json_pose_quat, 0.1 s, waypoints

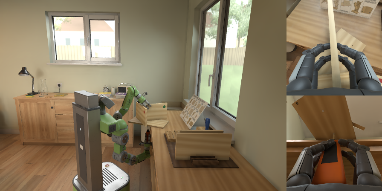R 496 -130 598, 0 -3 100, -72 -69 -2, 7, tips 19 -6 139, 18 17 142, -18 24 144, -18 -27 145. L 501 -133 898, 60 -35 -72, -50 -87 1, 8, tips 19 9 145, 18 -14 145, -18 -12 144, -18 12 145. Base. Camera -709 -1262 1362, 69 69 -20, 71 -70 1
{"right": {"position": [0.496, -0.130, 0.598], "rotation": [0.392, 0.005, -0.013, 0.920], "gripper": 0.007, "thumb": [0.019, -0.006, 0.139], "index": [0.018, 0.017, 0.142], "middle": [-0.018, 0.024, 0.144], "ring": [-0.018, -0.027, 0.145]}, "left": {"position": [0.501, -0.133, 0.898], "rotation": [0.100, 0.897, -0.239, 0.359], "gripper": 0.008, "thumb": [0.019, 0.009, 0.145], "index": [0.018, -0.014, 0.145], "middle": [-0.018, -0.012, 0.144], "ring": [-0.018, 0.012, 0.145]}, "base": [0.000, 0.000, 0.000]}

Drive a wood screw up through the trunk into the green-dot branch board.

{"right": {"position": [0.498, -0.130, 0.611], "rotation": [0.381, 0.012, -0.008, 0.924], "gripper": 0.000, "thumb": [0.018, 0.012, 0.128], "index": [0.018, -0.024, 0.116], "middle": [-0.018, -0.024, 0.115], "ring": [-0.018, 0.025, 0.114]}, "left": {"position": [0.504, -0.137, 0.884], "rotation": [0.096, 0.897, -0.249, 0.352], "gripper": 0.000, "thumb": [0.018, -0.023, 0.122], "index": [0.018, 0.034, 0.108], "middle": [-0.018, 0.034, 0.108], "ring": [-0.018, -0.036, 0.107]}}
